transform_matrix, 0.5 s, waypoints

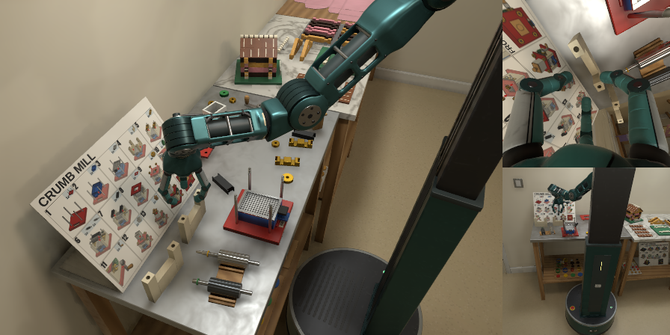R 480 343 995, 2 7 -100, -63 77 4, 50, tips 0 -34 153, 29 17 153, -29 17 153. Base. Camera 32 837 1700, 33 -64 -69, -89 -46 0
matrix: -0.774 -0.633 0.023 0.480 -0.630 0.773 0.075 0.343 -0.065 0.043 -0.997 0.995; gripper: 0.050; thumb: 0.000 -0.034 0.153; index: 0.029 0.017 0.153; middle: -0.029 0.017 0.153
base: 0.000 0.000 0.000

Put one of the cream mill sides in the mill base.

matrix: -0.778 -0.628 0.027 0.479 -0.625 0.777 0.080 0.342 -0.071 0.045 -0.996 0.940
